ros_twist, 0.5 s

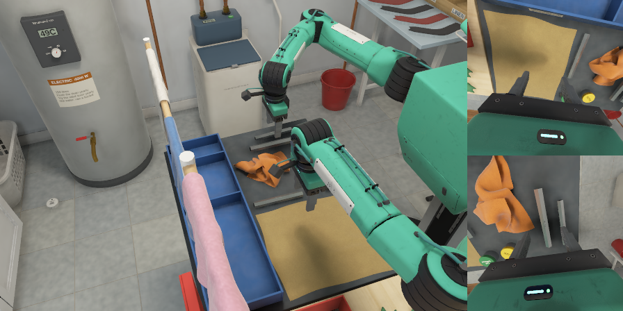R 460 -359 88, -1 -1 -100, -2 -100 1, 65. L 512 -17 149, -1 0 -100, -2 -100 0, 66. Base. Camera 831 517 923, -17 -68 -71, -95 29 -5

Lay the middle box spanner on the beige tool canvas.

right_twist: {linear: {x: -0.002, y: 0.001, z: -0.035}, angular: {x: 0.00, y: 0.02, z: 0.00}}
right_gripper: {position: 0.041}
left_twist: {linear: {x: 0.028, y: -0.164, z: -0.065}, angular: {x: -0.01, y: 0.00, z: -0.04}}
left_gripper: {position: 0.037}
cmd_vel: {linear: {x: 0.000, y: 0.000}, angular: {z: 0.000}}
